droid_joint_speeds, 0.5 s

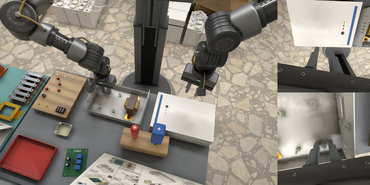R joints 75 23 -117 106 -61 -23 0, 402 -173 18, 0 0 -100, -15 -99 0, 24. L joints 107 25 -127 116 -57 1 -22, 460 206 193, 0 0 -100, -32 -95 0, 26. Torso joints 888. Base. Camera 844 47 794, -50 -6 -86, -13 99 0

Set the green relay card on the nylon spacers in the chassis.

[0.29, 0.05, 0.05, 0.14, -0.12, 0.14, 0.04, 0.69, 0.01, 0.00, 0.00, 0.00, 0.00, 0.01, 0.00, 0.77, -0.004, 0.000, 0.000, 0.000]
